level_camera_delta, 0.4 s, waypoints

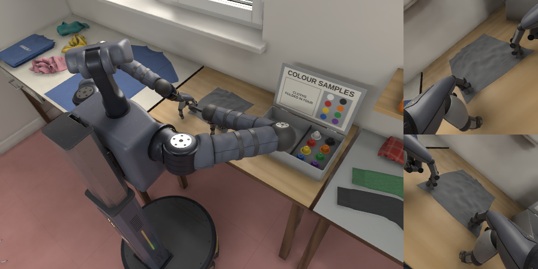R -38 984 890, -14 99 -4, 52 10 85, 60, tips 15 9 124, 24 84 126, 6 85 126, -10 40 66, -22 39 60. L -179 986 1024, 0 99 -15, -74 -10 -66, 61, tips 15 -9 124, 24 -84 125, 6 -85 125, -10 -40 66, -21 -39 60. Base. Camera 1006, -8 75 66, 99 11 0

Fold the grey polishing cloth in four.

R515480515503506490492t500505500i500499500m500497499r500500500l500500500 L515480515510494499490t500492500i500506500m500505499r500499499l500500498 B500500500
